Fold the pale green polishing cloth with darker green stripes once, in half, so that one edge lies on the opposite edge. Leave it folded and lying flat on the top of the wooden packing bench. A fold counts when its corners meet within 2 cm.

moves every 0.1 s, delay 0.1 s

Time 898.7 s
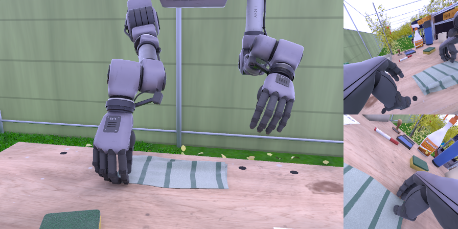C517 R471588421504599514481515403022t515528624i522565625m505566625r488565622l468567609e475508514 L548565442461590482515525596050t515486624i523420625m505421625r486420622l465421610e570544553

hold
hold
R500502504i500503501
R501502506501501500500
R501503508501502500500i500503501
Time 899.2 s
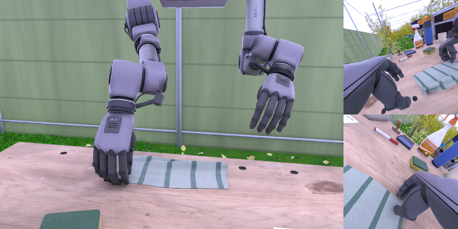C517 R471588421503599514481514403021t515528624i522564625m505566625r488565622l468567609e476508514 L548565442461590482515525596050t515486624i523420625m505421625r486420622l465421610e570544553

R501503509501502500500i500502500
R501504510501502500500
R501504510501502500500
R501503510501502500500t501501500i500499500r500499500l500499500
R502503510501502500500t501507499i500495499m500498500r500496500l501496500
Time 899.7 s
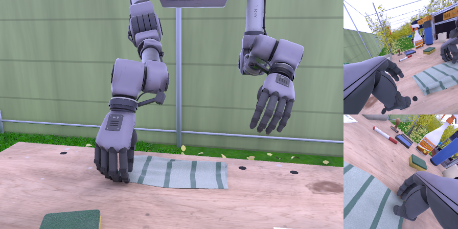C517 R471588424504599513478514403024t515528624i522568625m505566625r488565622l468567609e477514519 L548565442461590482515525596050t515486624i523420625m505421625r486420622l465421610e570544553

Rt502514496i499491498m500496499r500496500l501495500
R501503504t500498500i500499500m500500501r500502500l500501500
Rt499494502m500502501
Ri500505502m500503501
Ri500505502m500503501r500501500
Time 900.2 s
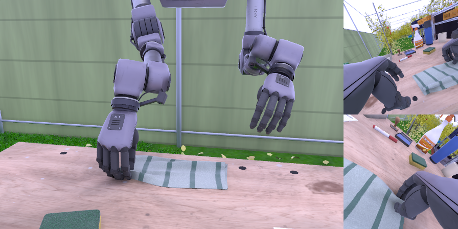C517 R472588426504599514476514404016t515532623i522562624m505563625r488565622l468565609e479516521 L548565442461590482515525596050t515486624i523420625m505421625r486420622l465421610e570544553

Rt500499500i500506502m500503501
R500499501500500499500m500503501
R499496501i501507501
R498492500500500497500i501506501m500501500
R498488498499499496500i500500499m500499500
